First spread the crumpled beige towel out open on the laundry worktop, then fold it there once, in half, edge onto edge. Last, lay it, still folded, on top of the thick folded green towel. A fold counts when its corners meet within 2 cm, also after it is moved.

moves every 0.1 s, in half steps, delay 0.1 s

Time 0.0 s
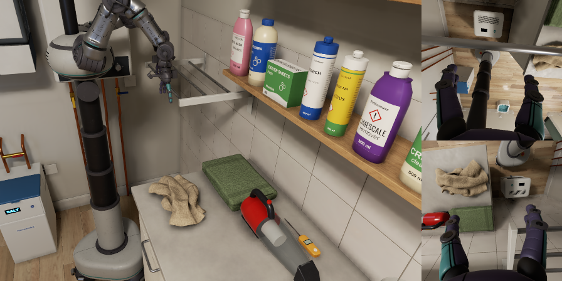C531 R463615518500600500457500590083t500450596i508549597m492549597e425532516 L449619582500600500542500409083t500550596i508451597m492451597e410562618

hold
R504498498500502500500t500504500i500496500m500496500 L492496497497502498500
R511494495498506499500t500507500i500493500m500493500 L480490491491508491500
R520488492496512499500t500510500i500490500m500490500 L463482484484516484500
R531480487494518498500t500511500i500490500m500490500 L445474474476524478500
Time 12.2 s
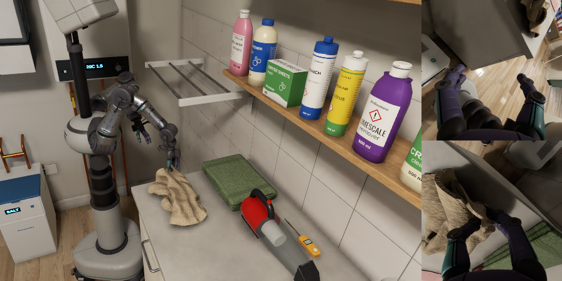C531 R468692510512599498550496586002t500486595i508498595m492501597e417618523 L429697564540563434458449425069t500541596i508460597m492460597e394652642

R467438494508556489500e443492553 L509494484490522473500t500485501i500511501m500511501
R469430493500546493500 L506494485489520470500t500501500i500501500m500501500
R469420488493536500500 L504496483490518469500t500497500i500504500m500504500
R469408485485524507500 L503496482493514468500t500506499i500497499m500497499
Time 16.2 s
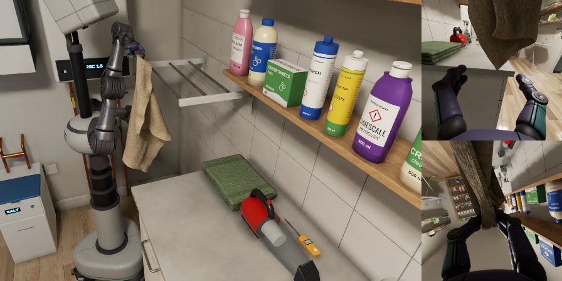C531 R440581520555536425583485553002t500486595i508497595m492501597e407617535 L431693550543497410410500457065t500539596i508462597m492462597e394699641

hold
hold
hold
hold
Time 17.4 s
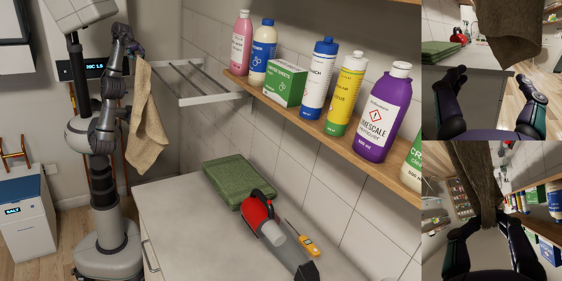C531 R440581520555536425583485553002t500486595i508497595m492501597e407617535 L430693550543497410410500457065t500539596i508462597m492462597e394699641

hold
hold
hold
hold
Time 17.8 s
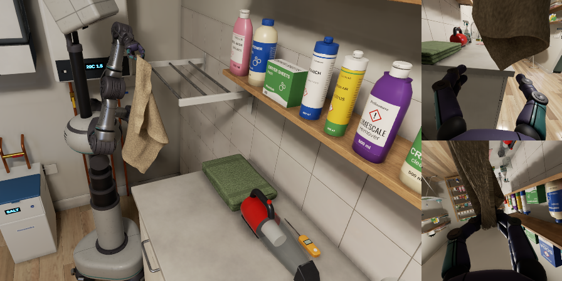C531 R440581520555536425583485553002t500486595i508497595m492501597e407617535 L430693550543497410410500457065t500539596i508462597m492462597e394699641

hold
hold
hold
hold
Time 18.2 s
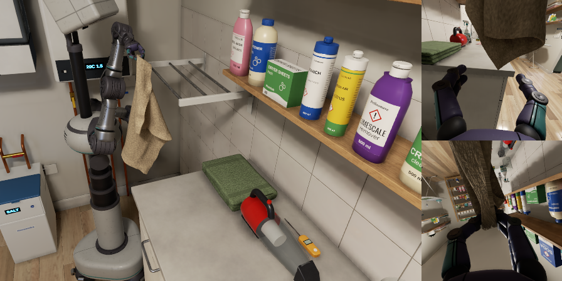C531 R440581520555536425583485553002t500486595i508497595m492501597e407617535 L431693550543497410410500457065t500539596i508462597m492462597e394699641

hold
hold
hold
hold
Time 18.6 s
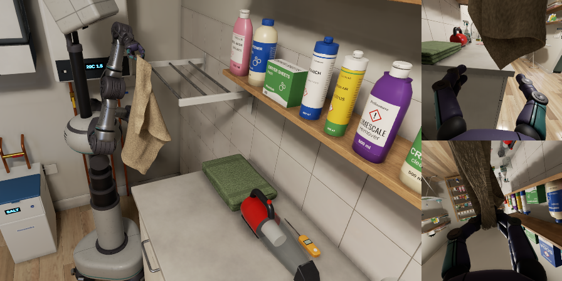C531 R440581520555536425583485553002t500486595i508497595m492501597e407617535 L430693550543497410410500457065t500539596i508462597m492462597e394699641

hold
hold
hold
hold
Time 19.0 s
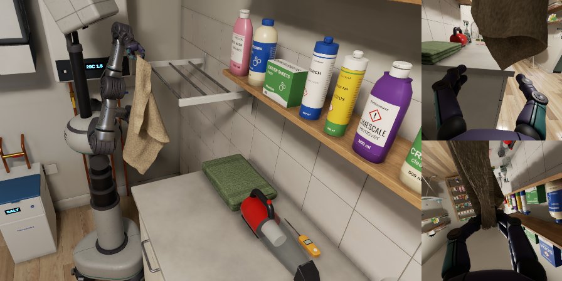C531 R440581520555536425583485553002t500486595i508497595m492501597e407617535 L430693550543497410410500457065t500539596i508462597m492462597e394699641

hold
hold
hold
hold
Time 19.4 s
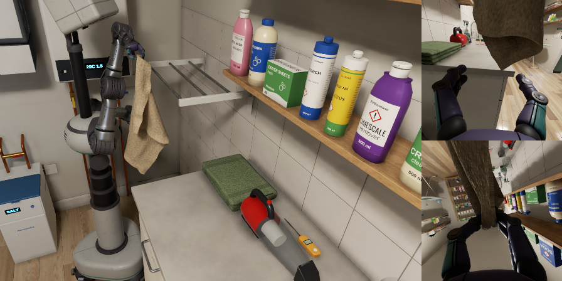C531 R440581520555536425583485553002t500486595i508497595m492501597e407617535 L430693550543497410410500457065t500539596i508462597m492462597e394699641

hold
hold
hold
hold
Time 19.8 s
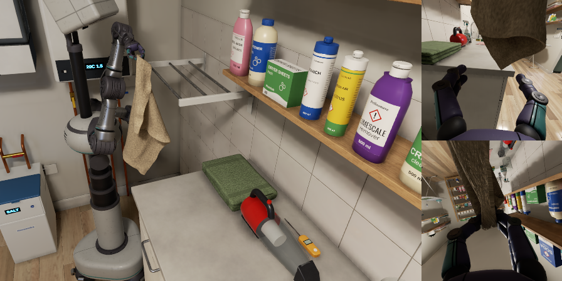C531 R440581520555536425583485553002t500486595i508497595m492501597e407617535 L430693550543497410410500457065t500539596i508462597m492462597e394699641

hold
hold
hold
hold
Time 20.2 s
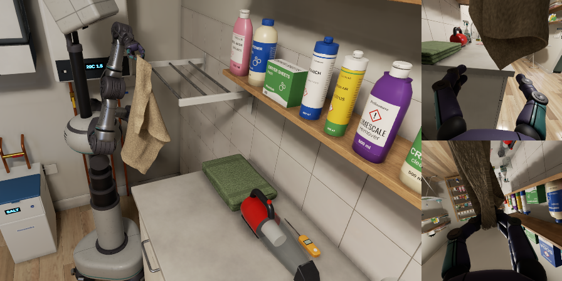C531 R440581520555536425583485553002t500486595i508497595m492501597e407617535 L430693550543497410410500457065t500539596i508462597m492462597e394699641

hold
hold
hold
hold
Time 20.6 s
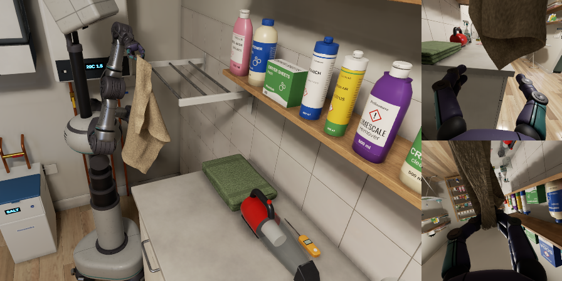C531 R440581520555536425583485553002t500486595i508497595m492501597e407617535 L430693550543497410410500457065t500539596i508462597m492462597e394699641

hold
hold
hold
hold
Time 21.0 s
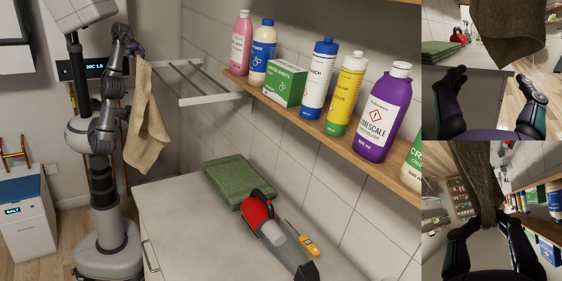C531 R440581520555536425583485553002t500486595i508497595m492501597e407617535 L430693550543497410410500457065t500539596i508462597m492462597e394699641

hold
hold
hold
hold
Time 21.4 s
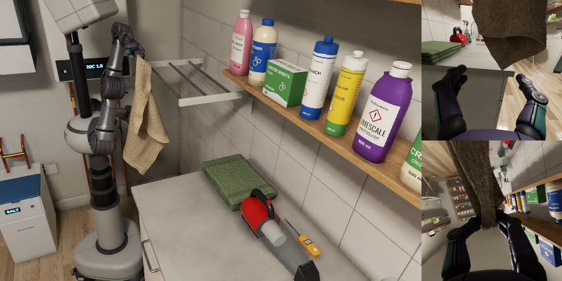C531 R440581520555536425583485553002t500486595i508497595m492501597e407617535 L430693550543497410410500457065t500539596i508462597m492462597e394699641

hold
hold
hold
hold
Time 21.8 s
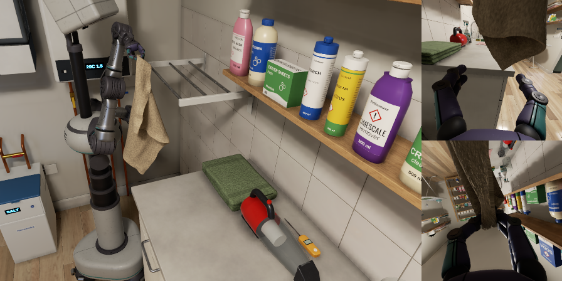C531 R440581520555536425583485553002t500486595i508497595m492501597e407617535 L431693550543497410410500457065t500539596i508462597m492462597e394699641

hold
hold
hold
hold
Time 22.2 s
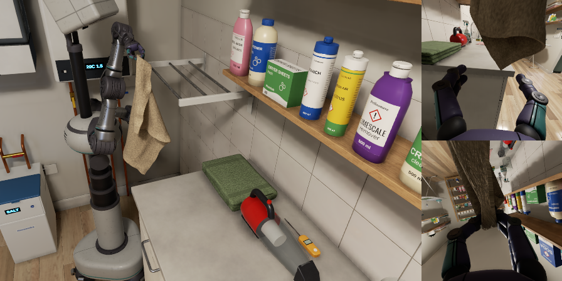C531 R440581520555536425583485553002t500486595i508497595m492501597e407617535 L431693550543497410410500457065t500539596i508462597m492462597e394699641

hold
hold
hold
hold
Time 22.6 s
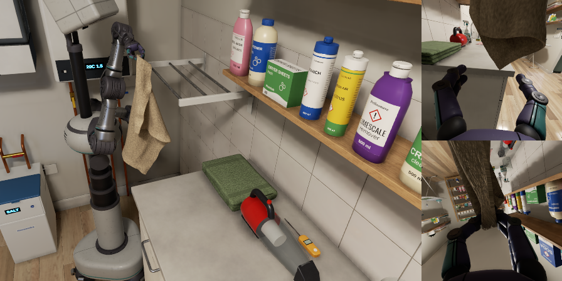C531 R440581520555536425583485553002t500486595i508497595m492501597e407617535 L430693550543497410410500457065t500539596i508462597m492462597e394699641

hold
hold
hold
hold
L500498500492504504500
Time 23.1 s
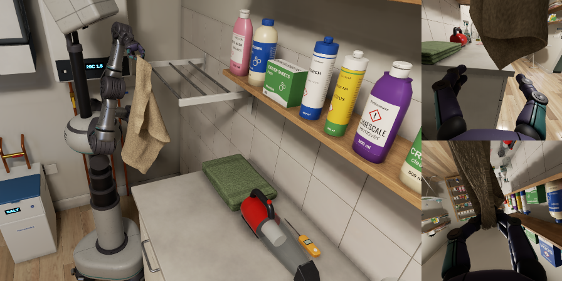C531 R440581520555536425583485553002t500486595i508497595m492501597e407617535 L430693550543497410410500457065t500539596i508462597m492462597e394699641

L501498498486506510500
L503498500476510520500
L506496499468514529500
L507498500461518534500
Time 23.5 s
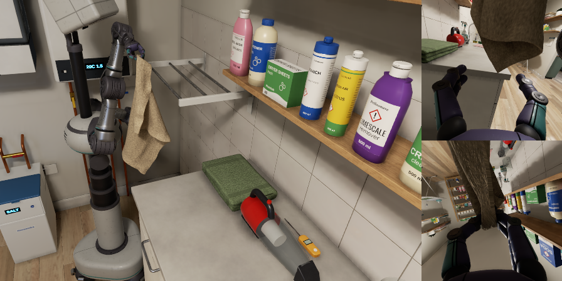C531 R440581520555536425583485553002t500486595i508497595m492501597e407617535 L431693549538489408408484464065t500539596i508462597m492462597e392704639

L506498499459518535500
L507496497456518535500
L507496497456518535500
L507498497458518536500
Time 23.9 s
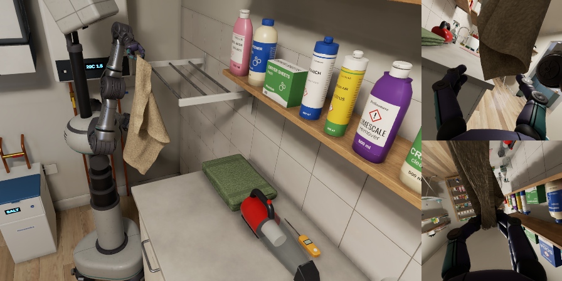C531 R440581520555536425583485553002t500486595i508497595m492501597e407617535 L432692549531470410413452487065t500539596i508462597m492462597e390712634

L507496497458518536500
L506496499458520536500
L506496499458518536500
L505498496459518535500
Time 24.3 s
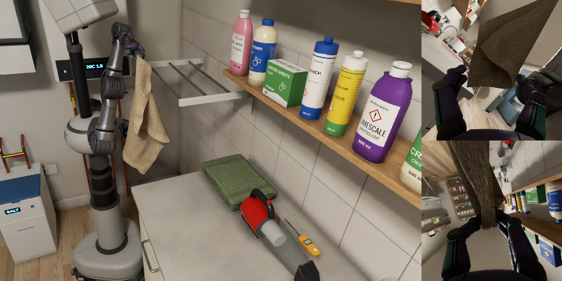C531 R440581520555536425583485553002t500486595i508497595m492501597e407617535 L434691549530451418431430517065t500539596i508462597m492462597e388718628

L505498496464516531500
L504498498474512523500
L501498498482508515500
L500498500491504506500
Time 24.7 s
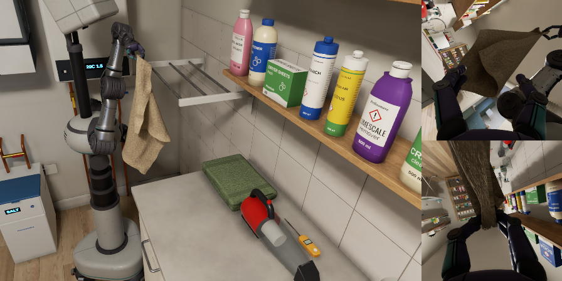C531 R440581520555536425583485553002t500486595i508497595m492501597e407617535 L435690548533439428449424541065t500539596i508462597m492462597e386721623

hold
hold
L503496492t500498500i500502500m500502500
L507492483t500496500i500501500m500501500
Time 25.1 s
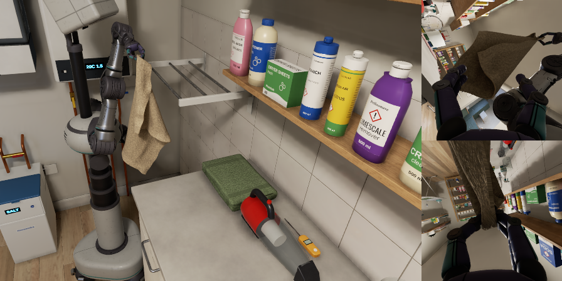C531 R440581520555536425583485553002t500486595i508497595m492501597e407617535 L435690548533438429451424543065t500539596i508462597m492462597e387721622

L513488470t500493500i500505500m500505500
L519482459t500500499i500501500m500501500
L520478453500500503500t500499500i500503500m500503500
L522476452t500494500i500506500m500506500
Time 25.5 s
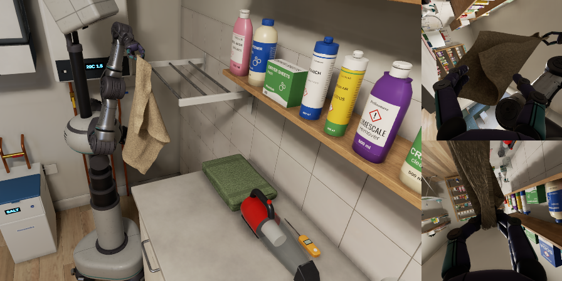C531 R440581520555536425583485553002t500486595i508497595m492501597e407617535 L438687541533438429451424543058t500535596i508465597m492465597e391721615

L522474454t500501500i500501500m500501500
L520470458t500499500i500502500m500502500
L516470463t500502500i500498500m500498500
L515474469i500499500m500499500
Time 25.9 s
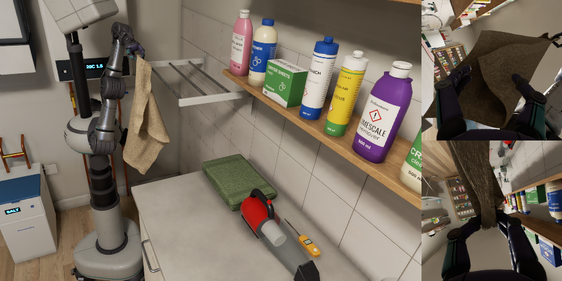C531 R440581520555536425583485553002t500486595i508497595m492501597e407617535 L442681531534439429452424543054t500533596i508468597m492468597e397718605

L510480478
L508486486
hold
hold
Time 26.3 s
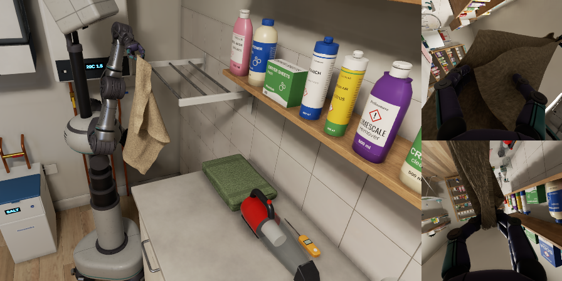C531 R440581520555536425583485553002t500486595i508497595m492501597e407617535 L444677527534439429452424543055t500534596i508467597m492467597e399716602

hold
Lt500496500i500503500m500503500
Lt500495500i500505500m500505500
hold
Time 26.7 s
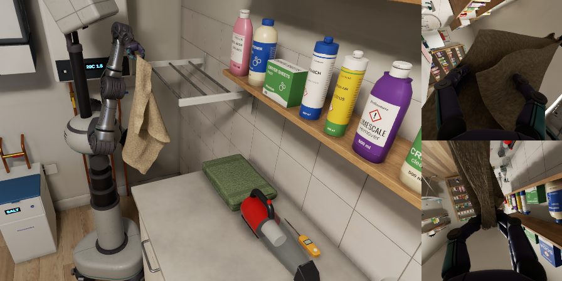C531 R440581520555536425583485553002t500486595i508497595m492501597e407617535 L444677527534439429452424543053t500532596i508468597m492468597e399716602

Li500505500m500505500
Li500505500m500505500
Lt500499500i500505500m500505500
Lt500498500i500505500m500505500
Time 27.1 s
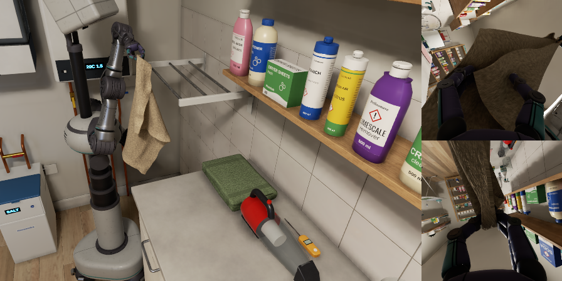C531 R440581520555536425583485553002t500486595i508497595m492501597e407617535 L444677527534439429452424543044t500529596i508474597m492474597e399716602

Lt500497500i500505500m500505500
Lt500495500i500505500m500505500
Lt500495500i500505500m500505500
Lt500495500i500505500m500505500
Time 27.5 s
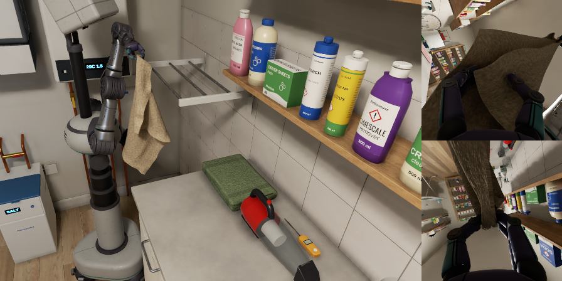C531 R440581520555536425583485553002t500486595i508497595m492501597e407617535 L444677527534439429452424543035t500526596i508479597m492479597e399716602

Lt500495500i500505500m500505500
Lt500495500i500505500m500505500
Lt500495500i500505500m500505500
Lt500494500i500505500m500505500
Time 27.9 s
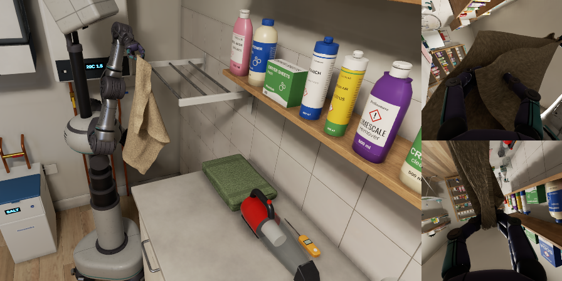C531 R440581520555536425583485553002t500486595i508497595m492501597e407617535 L444677527534439429452424543024t500520596i508485597m492485597e399716602

Lt500494500i500505500m500505500
Lt500494500i500505500m500505500
Lt500494500i500505500m500505500
Lt500494500i500505500m500505500
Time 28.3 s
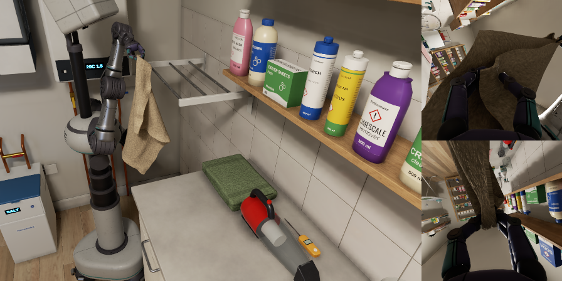C531 R440581520555536425583485553002t500486595i508497595m492501597e407617535 L444677527534439429452424543012t500513596i508490597m492490597e399716602

Lt500494500i500505500m500505500
Lt500494500i500506500m500506500
Lt500494500i500506500m500506500
Lt500494500i500506500m500506500
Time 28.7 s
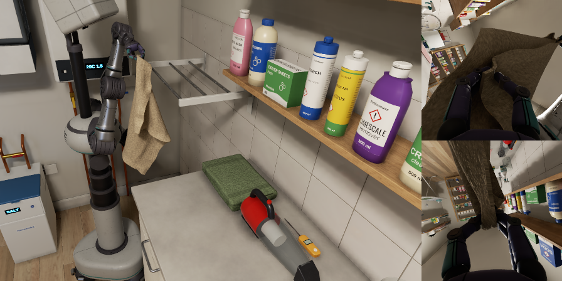C531 R440581520555536425583485553002t500486595i508497595m492501597e407617535 L444677527534439429452424543001t500508597i508495597m492495597e399716602

Lt500492499i500507499m500507499
Lt500495498i500504498m500505498
Lt500486493i500511495m500512494
Lt500478487i500517491m500518490
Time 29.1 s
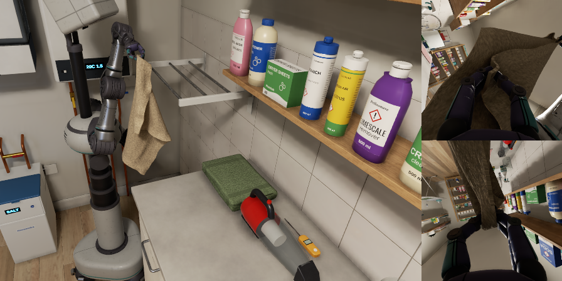C531 R440581520555536425583485553002t500486595i508497595m492501597e407617535 L444677527534439429452424543000t500507598i508497598m492495599e399716602

Lt500475483i500520488m500521487
Lm500521488
hold
Lt500476484i500517489
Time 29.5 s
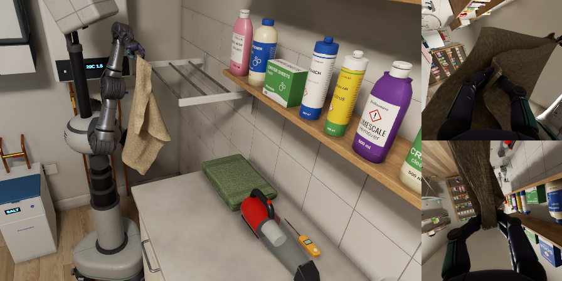C531 R440581520555536425583485553002t500486595i508497595m492501597e407617535 L444677527534439429452424543000t500506597i508500597m492496598e399716602

hold
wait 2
R509500487499498502500e485504519 L501492498505498496500
R521502471498494506500e476504524 L500484497509498491500
R536504449498488510500e484500509 L500472497514496488500
